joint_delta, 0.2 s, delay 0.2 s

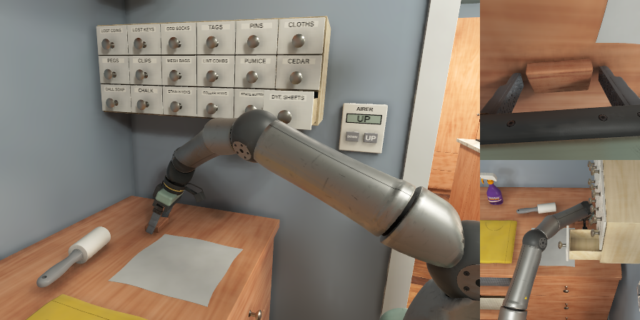R joints 11 64 -33 59 56 53 -63, 741 -288 18, 40 6 -91, -15 99 0, 96. Torso joints 531. Camera 233 473 433, 30 -92 -23, -95 -32 3

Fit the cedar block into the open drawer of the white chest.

R496475492506486517516500
